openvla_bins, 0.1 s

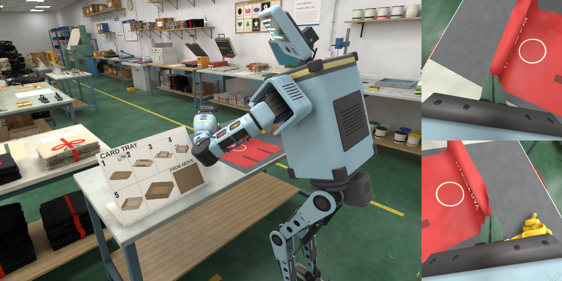R 233 -123 1664, -54 77 34, -45 -60 66, 2. L 8 -34 1484, 12 53 84, 79 45 -40, 2. Base. Camera 1474, -5 -92 -40

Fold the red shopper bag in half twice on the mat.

137 126 116 134 108 133 0 137 126 115 144 140 137 0 128 128 128
